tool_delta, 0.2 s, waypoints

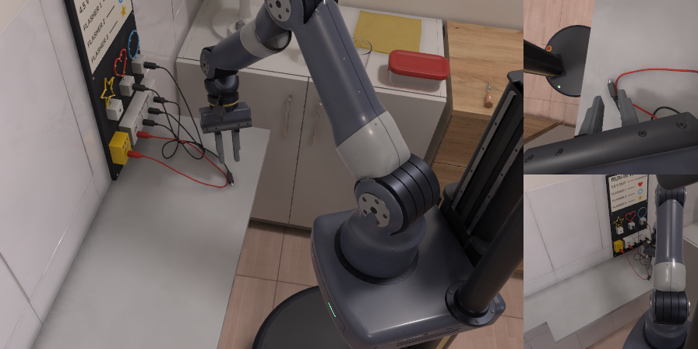R -38 927 846, 10 91 -40, -97 0 -24, 24. Base. Camera 990, 3 76 65, 100 -4 0

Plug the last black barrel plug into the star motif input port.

R512496512499500502516 B500500500
